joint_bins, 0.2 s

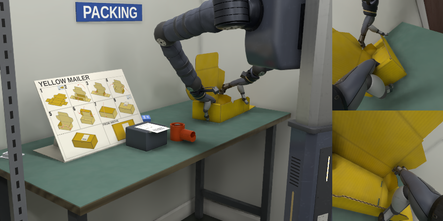R joints 71 42 -108 77 29 -19 66, 646 -223 65, 16 5 -99, 93 31 17, 96, tips 16 -36 107, 21 130 107, 4 127 109, -13 131 104, -31 125 83. L joints 78 15 -131 74 0 -2 91, 540 -15 19, 6 -12 -99, -47 88 -13, 18, tips 15 -30 123, 20 -63 124, 1 -63 125, -13 -67 121, -27 -70 109. Torso joints 760. Base. Camera -992 973 486, 87 -43 -23, -44 -90 0

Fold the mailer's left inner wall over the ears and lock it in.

128 128 128 128 128 129 128 255 128 128 128 128 128 128 128 129 128 128 128 128 128 128 128 118 136 144 128 119 128 120 179 129 143 128 129 105 128 129 114 128 128 115 129 127 115 127 128 128 128 128
